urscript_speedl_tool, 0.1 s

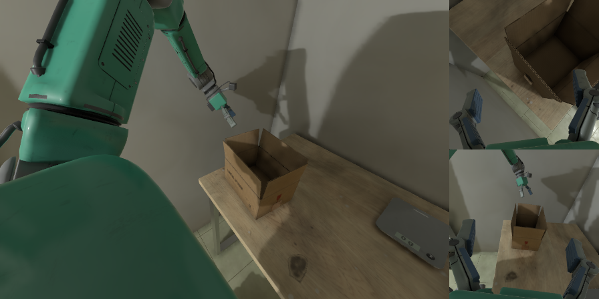R 296 113 75, -47 25 85, 88 9 46, 116. L 41 311 603, 61 78 -14, -3 -15 -99, 116. Base. Head 49 38. Camera 1463, 0 61 79, 100 0 0

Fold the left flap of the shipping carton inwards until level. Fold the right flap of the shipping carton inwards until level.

speedl(in_tool([0.000, 0.000, 0.000, 0.00, 0.00, 0.00]), a=5) # right
rq_move(0) # right
speedl(in_tool([0.080, -0.101, 0.003, 0.20, 0.01, 0.42]), a=5) # left
rq_move(0) # left
set_base([0.000, 0.000, 0.00])
set_head([0.00, 0.00])
